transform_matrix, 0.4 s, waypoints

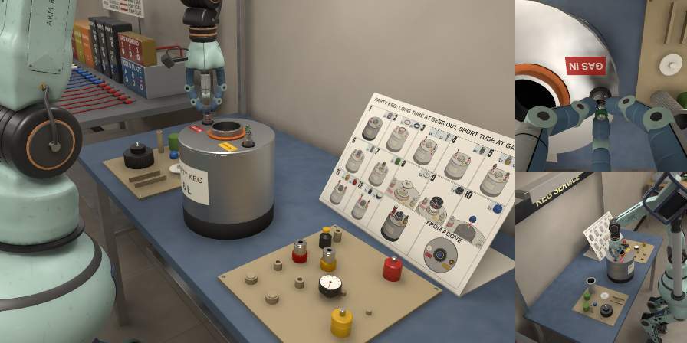R 356 119 244, 0 0 -100, 50 87 0, 11, tips 0 -13 147, 12 6 148, -11 6 148. Base. Camera -136 -755 556, 53 73 -43, 81 -59 1
matrix: -0.866 0.500 0.002 0.356 0.500 0.866 0.002 0.119 -0.001 0.002 -1.000 0.244; gripper: 0.011; thumb: 0.000 -0.013 0.147; index: 0.012 0.006 0.148; middle: -0.011 0.006 0.148
base: 0.000 0.000 0.000

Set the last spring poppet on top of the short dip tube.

matrix: -0.870 0.492 0.000 0.356 0.492 0.870 0.004 0.119 0.002 0.003 -1.000 0.251; gripper: 0.043; thumb: 0.000 -0.030 0.146; index: 0.026 0.015 0.147; middle: -0.026 0.015 0.146
